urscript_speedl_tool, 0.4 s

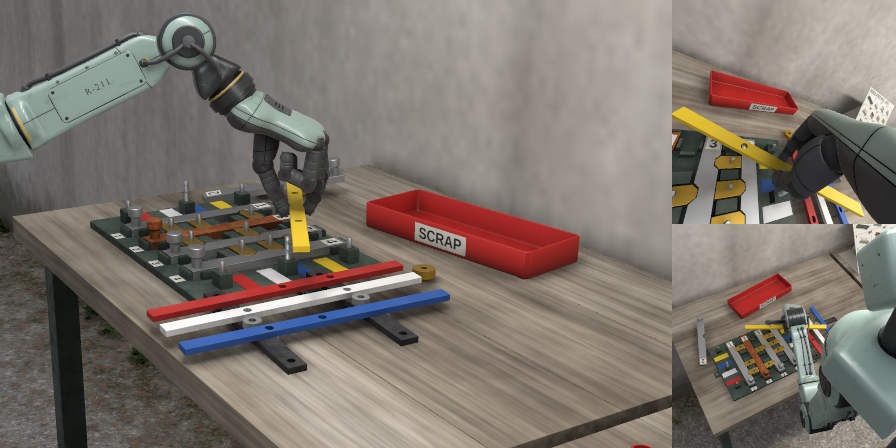R -49 415 1416, 6 100 5, 100 -6 -1, 4, tips 19 40 148, 22 72 149, 8 54 75, -14 51 67. Base. Camera 501, 0 30 95, 100 -1 0

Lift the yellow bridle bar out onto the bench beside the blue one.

speedl(in_tool([-0.163, 0.042, -0.004, 0.00, 0.04, 0.71]), a=5)
rq_move(255)
set_thumb([0.000, 0.000, 0.000])
set_index([0.000, 0.000, 0.000])
set_middle([0.000, 0.000, 0.000])
set_ring([0.000, 0.000, 0.000])
set_base([0.000, 0.000, 0.000])
